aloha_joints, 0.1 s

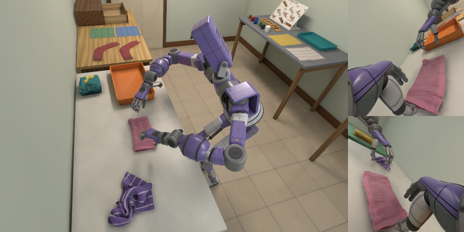R joints 95 63 -72 111 78 -31 -2, 551 -134 96, 23 25 -94, 63 70 34, 59, tips 15 10 124, 21 84 125, 4 84 125, -13 84 122. L joints 106 65 -86 113 78 -25 2, 544 137 96, 23 -25 -94, -63 69 -35, 59, tips 15 -10 124, 21 -84 125, 4 -84 125, -13 -84 122. Torso joints 344. Base. Camera 661 859 1034, -23 -66 -71, -96 28 5
[1.850, 1.136, -1.505, 1.973, 1.355, -0.443, 0.033, 0.62, 0.015, -0.010, 0.124, 0.021, -0.084, 0.125, 0.004, -0.084, 0.125, -0.013, -0.084, 0.122, 1.664, 1.095, -1.264, 1.943, 1.363, -0.544, -0.038, 0.61, 0.015, 0.010, 0.124, 0.021, 0.084, 0.125, 0.004, 0.084, 0.125, -0.013, 0.084, 0.122, 0.344, 0.000, 0.000, 0.000]

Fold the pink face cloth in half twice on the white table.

[1.850, 1.134, -1.506, 1.967, 1.364, -0.443, 0.026, 0.62, 0.015, -0.010, 0.124, 0.021, -0.084, 0.125, 0.004, -0.084, 0.125, -0.013, -0.084, 0.122, 1.666, 1.089, -1.265, 1.938, 1.362, -0.547, -0.036, 0.61, 0.015, 0.010, 0.124, 0.021, 0.083, 0.125, 0.004, 0.083, 0.125, -0.012, 0.084, 0.121, 0.344, 0.001, 0.001, 0.000]
